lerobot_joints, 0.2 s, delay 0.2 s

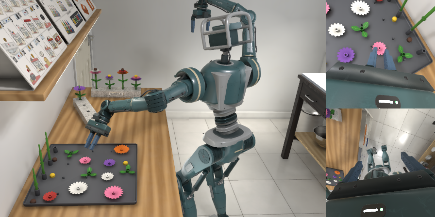R joints 160 15 -131 66 -26 109 -143, 395 -132 485, 0 0 -100, 0 -100 0, 110. L joints 75 121 -99 104 -134 80 112, 104 744 73, -31 65 -70, 90 44 0, 20. Torso joints 384. Base. Camera -1088 1168 899, 73 -51 -45, -56 -83 4
{"right_j1.pos": 159.7, "right_j2.pos": 14.6, "right_j3.pos": -130.9, "right_j4.pos": 66.4, "right_j5.pos": -26.0, "right_j6.pos": 108.7, "right_j7.pos": -143.0, "right_grip.pos": 100, "left_j1.pos": 75.4, "left_j2.pos": 121.0, "left_j3.pos": -98.8, "left_j4.pos": 104.1, "left_j5.pos": -133.8, "left_j6.pos": 79.8, "left_j7.pos": 111.8, "left_grip.pos": 18, "t1.pos": 384.2, "forward.pos": 0.0, "left.pos": 0.0, "turn_left.pos": 0.0}

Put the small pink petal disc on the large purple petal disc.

{"right_j1.pos": 159.7, "right_j2.pos": 14.6, "right_j3.pos": -130.9, "right_j4.pos": 66.4, "right_j5.pos": -26.0, "right_j6.pos": 108.7, "right_j7.pos": -143.0, "right_grip.pos": 100, "left_j1.pos": 75.3, "left_j2.pos": 119.7, "left_j3.pos": -102.3, "left_j4.pos": 99.9, "left_j5.pos": -134.4, "left_j6.pos": 75.2, "left_j7.pos": 112.3, "left_grip.pos": 18, "t1.pos": 384.2, "forward.pos": -0.1, "left.pos": 0.0, "turn_left.pos": 0.0}
